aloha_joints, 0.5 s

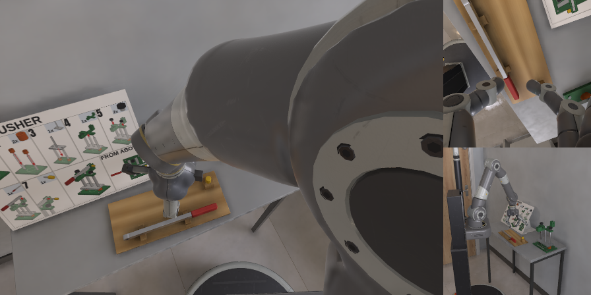R joints -26 20 9 130 -17 33 42, 403 233 151, 5 1 -100, 99 -13 5, 34, tips 0 -32 176, 30 122 159, 0 25 178, -30 124 157. Torso joints 788. Base. Camera 169 170 804, 49 -8 -87, -4 -100 7
[-0.459, 0.345, 0.164, 2.261, -0.303, 0.578, 0.734, 0.22, 0.000, -0.032, 0.176, 0.030, 0.122, 0.159, 0.000, 0.025, 0.178, -0.030, 0.124, 0.157, 0.788, 0.000, 0.000, 0.000]

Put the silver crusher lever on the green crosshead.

[-0.568, 0.468, 0.195, 2.322, -0.433, 0.384, 0.639, 0.13, 0.000, -0.027, 0.176, 0.030, 0.125, 0.156, 0.000, 0.025, 0.178, -0.030, 0.124, 0.156, 0.788, 0.000, 0.000, 0.000]
